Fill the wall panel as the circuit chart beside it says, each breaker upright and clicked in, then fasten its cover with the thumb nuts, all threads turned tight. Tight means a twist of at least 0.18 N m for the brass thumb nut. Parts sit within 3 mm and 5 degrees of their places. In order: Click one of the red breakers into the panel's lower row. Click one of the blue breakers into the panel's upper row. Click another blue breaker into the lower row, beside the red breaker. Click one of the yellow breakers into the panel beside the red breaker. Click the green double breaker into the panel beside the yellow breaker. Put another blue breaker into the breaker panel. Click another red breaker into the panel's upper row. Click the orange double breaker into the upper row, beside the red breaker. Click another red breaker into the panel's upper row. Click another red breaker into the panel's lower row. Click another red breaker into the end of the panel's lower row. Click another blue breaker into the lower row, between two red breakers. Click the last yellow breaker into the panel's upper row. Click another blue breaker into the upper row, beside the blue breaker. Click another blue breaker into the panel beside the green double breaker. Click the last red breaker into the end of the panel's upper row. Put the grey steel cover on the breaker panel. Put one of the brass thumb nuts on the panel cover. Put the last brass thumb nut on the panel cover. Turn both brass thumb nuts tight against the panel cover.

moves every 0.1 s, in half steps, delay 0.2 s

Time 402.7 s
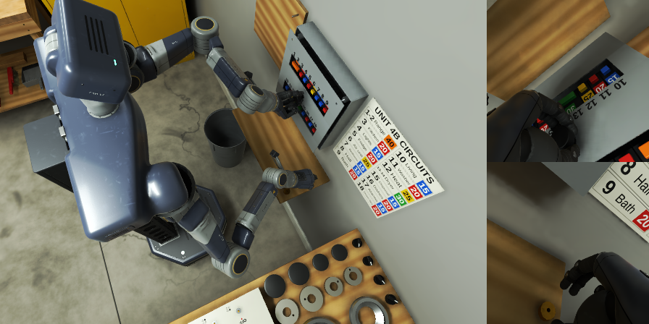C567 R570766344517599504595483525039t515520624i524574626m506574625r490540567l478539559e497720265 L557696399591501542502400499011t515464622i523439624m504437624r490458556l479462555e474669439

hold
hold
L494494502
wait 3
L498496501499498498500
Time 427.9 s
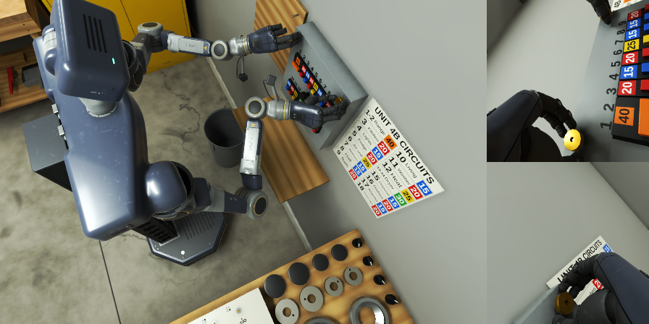C567 R575664371591501541537455419031t515524624i524569626m506570626r490542556l478542551e513716308 L547663432591500542471571564030t516475624i524429625m506431625r490458557l478458552e421693461

R499500496394498452500r500498504l500500503 L500500494409500458500t499501500r500500503e553574420
R499498496394498452500r500498503l500500503 L498500494406498456500m501500500r500500502l500501502
R499498496397500453500i500499500r500499503l500500502e517432384 L499500496404498455500r500500502l500500502
R499498496399500454500 L499498498399500454500r500500502
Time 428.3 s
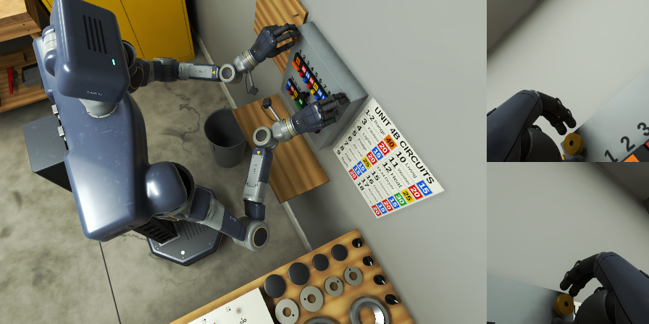C567 R575664370591500541509402481036t515522624i523573626m506573625r490540562l478540556e513716284 L547663431591500541499600503035t515478624i524427625m506428625r490460562l479460558e430716443

R499498498405498457500r500500502e522390405 L499498498398500455500r500500502e585498439
R497496499410498459500r500500502l501500501 L497498499397498453500r500500502l501501501
R497494499417498463500e519366440 L497496499397498453500r500500502
R496494501427498468500r500501501 L497496499397500453500
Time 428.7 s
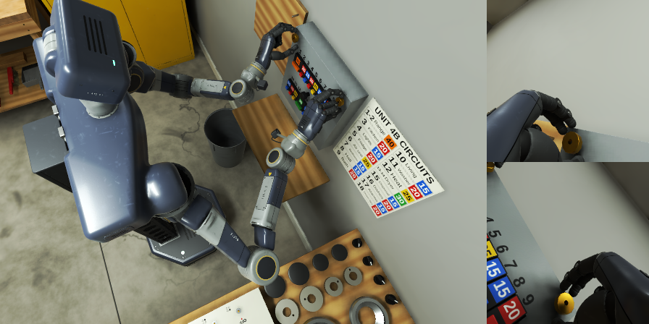C567 R575664370591500541476418552036t515521624i523572626m506572625r490539565l478540558e517698260 L547663431591500541530569434035t515478624i524427625m507428625r490460564l478460559e446721427

R496496501438500473500l500499501 L497494499398500455500
R496496501454500478500e506388492 L497496499415500464500e558466459
R497496503477500489500 L498496501455498482500
R497496503
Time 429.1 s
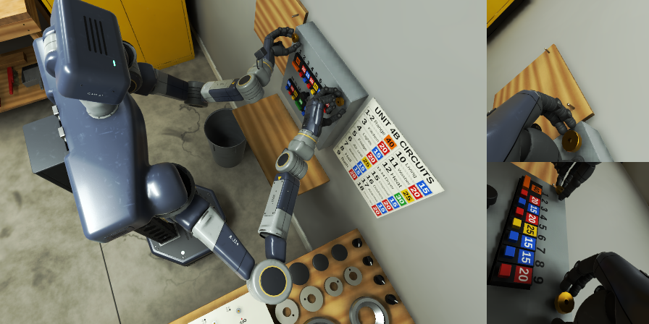C567 R576664369591500541462463585036t515521624i523572626m506572625r490540566l479539559e520668250 L547663430591500541541492409035t515478624i524428625m507428625r490460566l479461560e463716414

R495496504500500500500 L497498503499500498500
hold
L496498499
hold
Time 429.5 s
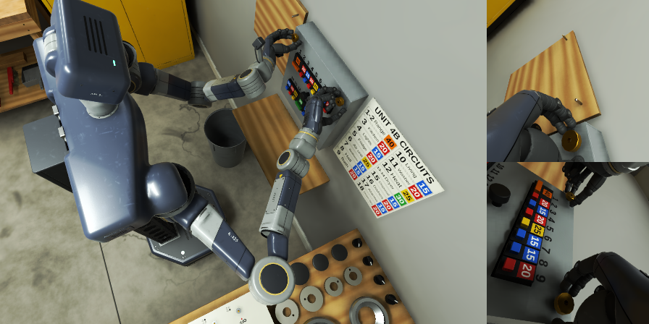C567 R576664369591500541461469587036t515521624i523572626m506572625r490540566l479539560e520659250 L547663430591500542541478411035t515478624i524428625m507428625r490460566l479461560e467714412

hold
hold
R495498504
hold
hold
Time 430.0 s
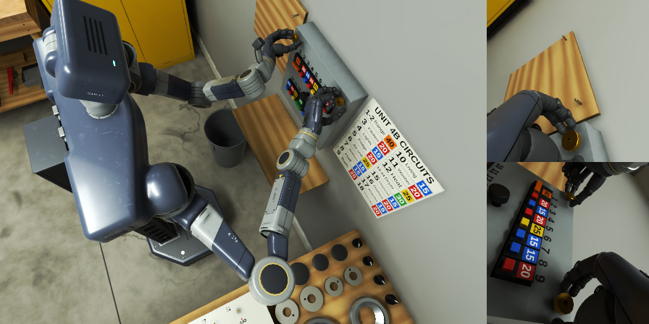C567 R576664369591500541461469587036t515521624i523572626m506572625r490540566l479539560e520659250 L547663430591500542541479411035t515478624i524428625m507428625r490460566l479461560e467714412

hold
Rt500505500i500494500m501495500 Lt500494500i500506500m500506500
Lt500499500i499500500m499500500
Ri500494500m500495500 Lt501491498i499504499m499504499r500500499l500499498
Rt500504500i500495500m500494500 Lt502483495i499507498m499508497r500500497l500500497
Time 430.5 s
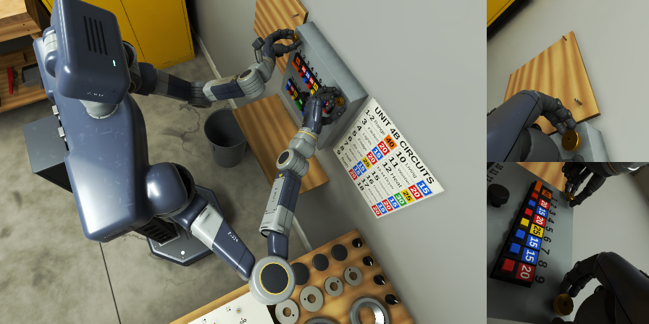C567 R575664370591500541461469587031t515523624i523569626m506570626r490540566l479539560e520659251 L547663430591500542541479411031t515476624i524430625m507430625r490460566l479461560e467714412

Rt500504500i500496500 Lt503473491i499513497m500514495l501500497
Lt502479493m500512496r500500497l501500497
Ri500497499m500498499 Lt502480493i498511497m500511496r500500497
Rt501513496i499493497m499493496r500500498l500500498 Lt502480493i498511497m500512496l500500498
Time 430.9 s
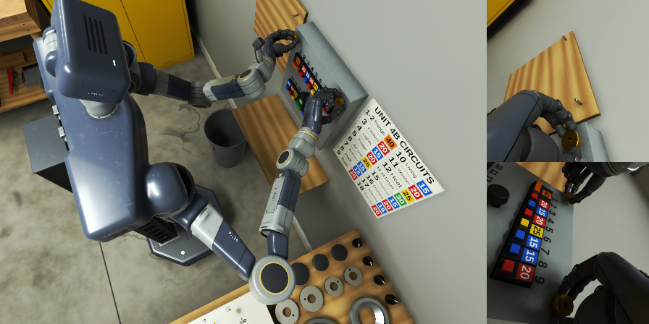C567 R575664370591500541461469587022t515527624i524564626m507565626r490540566l479539560e520659251 L547663430591500542541479411019t516467622i524433624m506433624r490460563l479461557e467714412

Rt502523492i498488496m499488495r500500497l501500497 Lr500500497l500500498
Lt501487496i499508499m500508498l500500498
R496498499508500504500t502518494i499490497m500490496r500500497l501501497 L497498499517500507500r500500497l500499498
R497498499527500512500r500500497 L497500499558500526500l500499498
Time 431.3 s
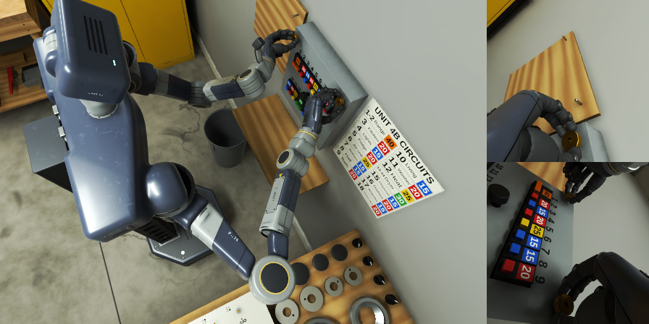C567 R575664370591500541461469587019t515529624i524563625m506564625r490540564l479539558e520659251 L547663430591500542541479411019t516467623i524434624m506433624r491460560l479461554e467714412

R497500499548500522500m500489496l500500498 L500500500590500541500t501485496i499509498m500510497r499499498
R497500499563500529500t502519494i498490497r500500497l500500498e488650527 L498500501601500546500t501484494i498509497l500499499e432526560
R496500499573500534500t502522493i497488497m499487495l500500498e482646546 L498500501603502547500t502482494m500510496l500499499
R496502501582500535500t503525491i497487496m499486494r500501497l500501498e480632564 L499500503605502546500t502480493i498509497m500511496r500499499
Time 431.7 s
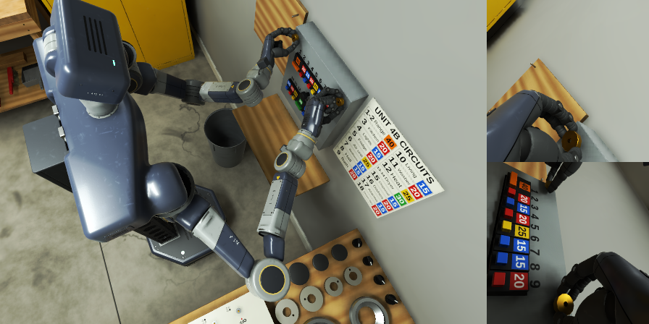C567 R575664370591500541466443575019t515530624i525562625m506565625r490540561l479540555e520674252 L547663430591500542540532414019t516468623i524434625m506433625r490460557l479460552e460718417

R496502501587500537500l500501498 L497500503605502546500t503477491i499510497m500512495l500499499
R496500501593500542500t503522492i498488496r500501498 L497498503603500547500t502477491r500498499e420492568
R496500501598500544500t503521493i498489496m500487495e484582605 L497498503602500545500m501511496
R496500501601500546500t503520493m500488495r499501499l500501499 L497496503600502544500
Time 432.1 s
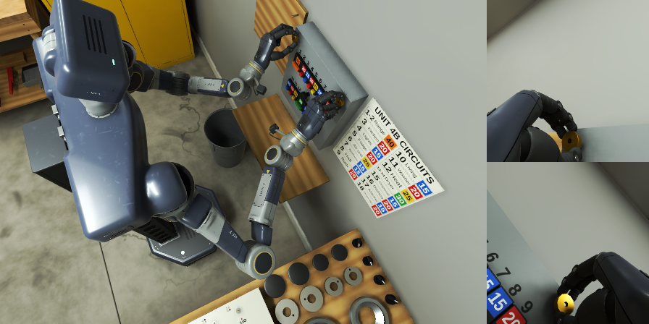C567 R575664370591500542488404525018t514530624i524562626m506564625r490541558l479541552e515703264 L547664430591500542515593467018t516468623i524435625m505434624r490459557l478458551e442721430

R495500504603500547500t503518494i498490496m500489495e493542619 L497496503595502543500
R495500504604500549500i498491497m500489496r499501499 L499496503591500542500e456420581
R495500504604500549500t503517495r500501499 L499494503586500540500
R495500504606500548500t503520493i498489496m500488495r500502499e505488613 L498494501578502536500e472362584
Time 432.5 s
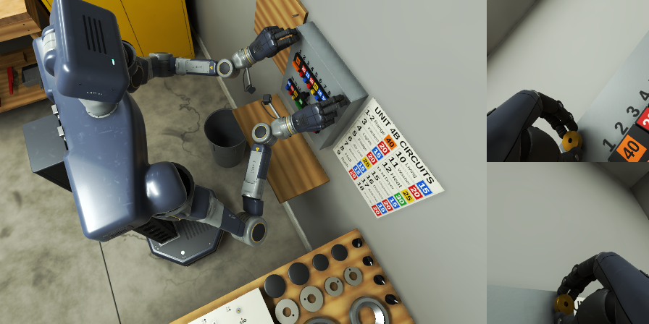C567 R575664370591499542522416451019t514530624i524563625m506565625r490542557l478542551e512718288 L547664431591500542482590540018t517468623i524435625m506434625r490458556l478458551e427713446

R495498504606500548500i498488496m500487495 L498494501571502533500e480348570
R495496504604500549500 L498494501560500528500t499483494i498507498m500508497r500499499
R495496504588498541500t502521493i498487496m499486494 L498494501545500520500t499486495i498506498m500507497
R494498506548498523500 L498496501522500509500
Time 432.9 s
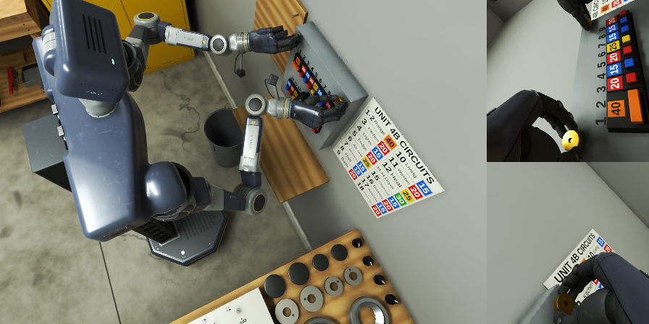C567 R575663370591499541540487410019t515530624i524563625m506565626r490543556l478542551e512716311 L547663431591500541463546581018t517467623i524435625m506434625r490458556l478458551e420686463

L500496500505500502500i498507498
Rt501520493
Lt499485495i498508498
R495498504t500512497i499492498m500492497 Lt499491498i499505499m500505499
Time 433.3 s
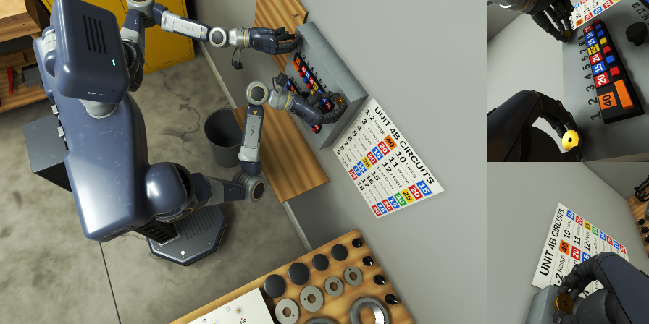C567 R575663370591500541540521411018t516531624i524564626m506565626r490543556l478542551e512713322 L547663431591500541461531587019t517468623i524434625m506434624r490457555l478458551e419669467

R494498502495498498500t500502500i500498500m500499500 L497496499495500498500t500498500i500501500m500501500
R494498502482498491500t500499500i500501500m500501500 L499494496485500493500t500501500i500499500m500499500
R496498501455498480500t500498500i499502500m500503500e506510462 L499494496469500483500t500502500i500497500m500497500
R496496501429498467500t499497499i499503499m500503499 L499496496454500478500t500503500i500496500m500496500e515638463
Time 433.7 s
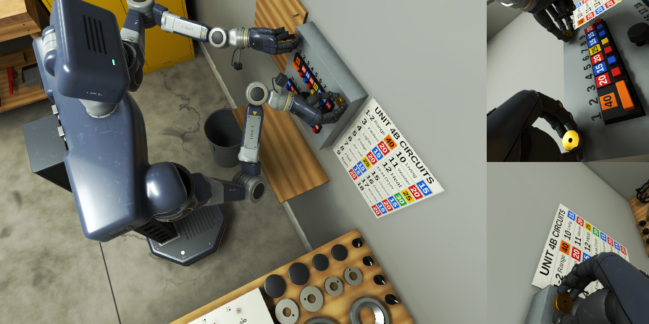C567 R575664370591500541540518410020t516530624i525565626m505565626r490543556l478542551e512714321 L547663431591501541461534586021t517469623i524433625m506433625r490457555l478458551e419669467

R497496499414500460500t499493500i499506499m500506499r500499501l500499501 L500500494440500474500m500497500e521656440
R499498496406500456500i500506499m501506499r500500503l500500503 L500500494432500469500t500502500i500499500e529660414
R499498496401498454500m501505500r500499505l500499503 L500500494424500465500t500501499
R498498494396498451500t500497500i500501500m501501500r500497505l501497504e497500389 L499500492417498461500e541600405
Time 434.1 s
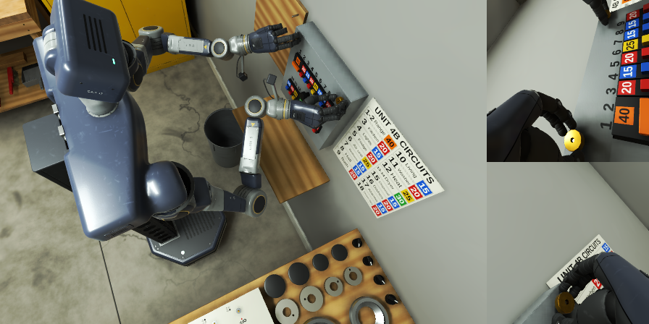C567 R575664371591501541537458417030t516525624i524570625m505571625r490543556l478541552e512717309 L547663432591501541470570565028t517473624i524429625m506430625r490457555l478458551e422696459

R498500494394500452500r500498506l501498505 L497500492409498458500e548564420
R499500496396500451500t500499500m500498500r500500503l500500503 L498498494406500456500t500502500m500499500r500501502l500501501e555542428
R499498498397498453500i500499500m500499500r500501503l500501503 L499498496404500455500t500502501
R499498498399498454500r500500502l500500502e521418391 L499498496401498454500
